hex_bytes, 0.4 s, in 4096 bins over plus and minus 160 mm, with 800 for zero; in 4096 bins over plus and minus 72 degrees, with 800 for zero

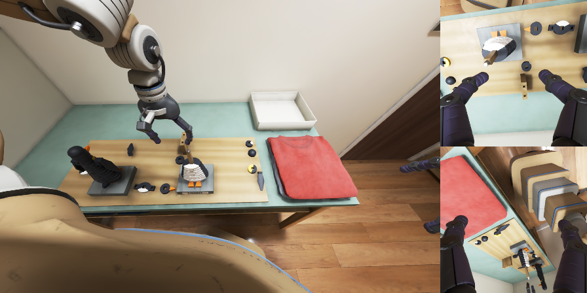R 406 294 108, -28 96 -1, -50 -15 -85, 126, tips 0 -74 146, 0 74 147. L -142 329 280, 1 100 -2, -100 1 5, 72, tips 0 44 146, 0 -44 146. Base. Head 20 52. Camera 1359, 0 79 61, 100 0 0

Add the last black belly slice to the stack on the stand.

7F08018008008008000008008008008008008006B8CB99527EE8599436EA800800800800800800800800800800800
